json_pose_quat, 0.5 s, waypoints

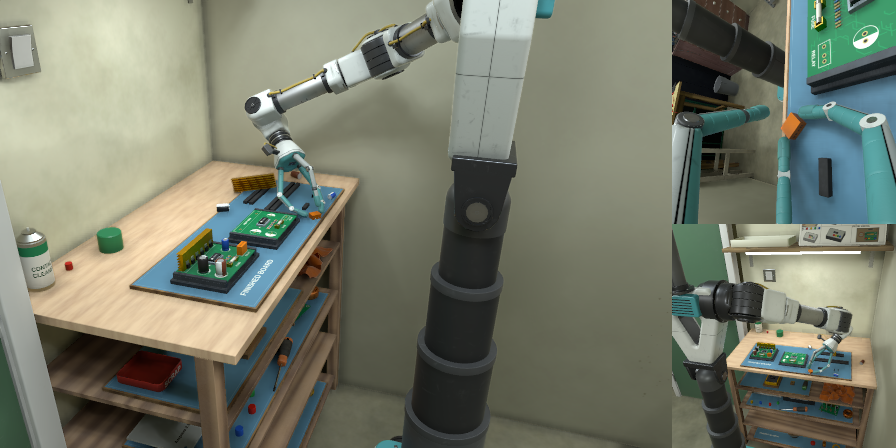R 387 -352 33, -61 55 -57, 43 -38 -82, 38, tips 0 -25 200, 22 13 199, -22 13 200. Base. Camera 17 828 567, 23 -88 -42, -96 -27 3
{"arm": {"position": [0.387, -0.352, 0.033], "rotation": [0.422, -0.810, -0.362, 0.187], "gripper": 0.038, "thumb": [0.000, -0.025, 0.200], "index": [0.022, 0.013, 0.199], "middle": [-0.022, 0.013, 0.200]}, "base": [0.000, 0.000, 0.000]}

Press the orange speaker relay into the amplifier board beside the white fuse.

{"arm": {"position": [0.387, -0.352, 0.024], "rotation": [0.421, -0.810, -0.362, 0.187], "gripper": 0.036, "thumb": [0.000, -0.022, 0.200], "index": [0.020, 0.012, 0.200], "middle": [-0.019, 0.012, 0.200]}}
